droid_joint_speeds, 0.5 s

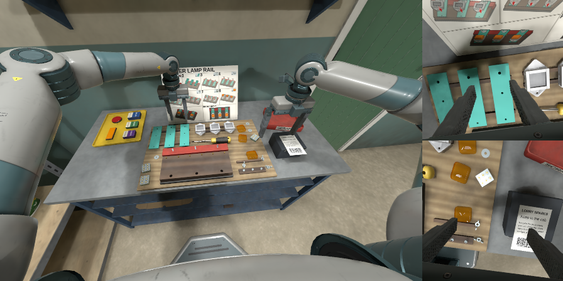R joints 89 61 -82 119 93 -96 58, 514 -333 150, 0 0 -100, 0 -100 0, 128. L joints 100 16 -109 71 -75 78 -129, 720 92 107, -1 0 -100, 0 -100 0, 62. Torso joints 637. Base. Camera 134 -10 579, 65 -7 -76, -11 -99 0

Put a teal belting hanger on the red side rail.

[0.00, 0.00, 0.00, 0.00, 0.00, 0.00, 0.00, 0.00, -0.13, -0.07, -0.03, -0.09, -0.08, -0.10, 0.01, 0.52, 0.000, 0.000, 0.000, 0.000]
